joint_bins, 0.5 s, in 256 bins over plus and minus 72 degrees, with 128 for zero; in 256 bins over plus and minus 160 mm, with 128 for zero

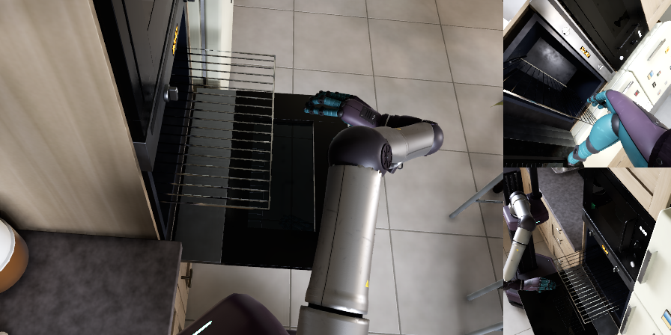R joints 8 72 -36 65 -71 -105 50, 654 -48 1026, 25 62 -74, 28 68 67, 96, tips 15 -12 123, 21 106 124, 4 106 126, -13 107 121, -28 105 102. Torso joints 781. Camera -9 151 1926, 50 -3 -86, 5 -100 7

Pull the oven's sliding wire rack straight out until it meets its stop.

128 128 128 128 128 128 128 255 128 128 128 128 128 128 128 128 128 128 128 128 128 128 128 128
